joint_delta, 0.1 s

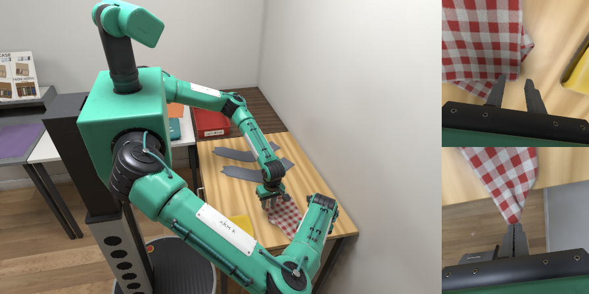R joints 63 42 -86 87 70 -76 -43, 605 -259 869, -1 -1 -100, 100 0 -1, 1. L joints 67 10 -101 84 67 -75 -3, 524 -42 845, 1 1 -100, -99 -13 -1, 32. Torso joints 763. Base. Camera 188 -718 1739, 15 77 -62, 98 -19 -1

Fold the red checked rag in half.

R500500500500500500500499 L493501508500494494552500 B500500500
